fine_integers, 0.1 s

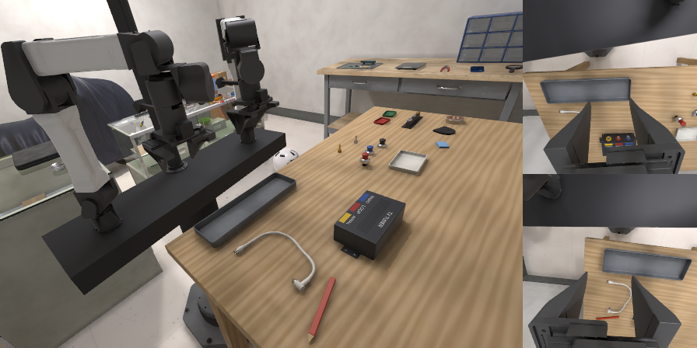R 245 -138 1029, -2 0 -100, 9 100 0, 75. L 251 107 1023, 2 1 -100, 5 100 1, 65. Camera 759 -407 1289, -58 63 -52, 78 61 -13
24509,-13826,102877,-1413,-31148,25,7500,25140,10746,102340,835,31187,120,6550

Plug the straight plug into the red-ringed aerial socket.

24667,-16672,102969,-1734,-31154,-30,7500,25791,9606,101619,2247,30998,6,6250
